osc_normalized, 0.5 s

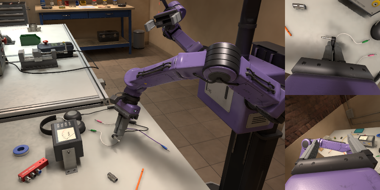R 378 -62 447, 61 79 -7, 73 -60 -32, 94. L 556 29 65, 36 15 -92, 38 -92 0, 10. Base. Camera 692 800 610, -25 -86 -45, -96 27 2

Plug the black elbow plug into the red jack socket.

[0.000, 0.000, 0.000, 0.000, 0.000, 0.000, -1.00, 0.072, 0.060, 0.018, -0.006, -0.025, -0.368, 0.99, 0.000, 0.000, 0.000]
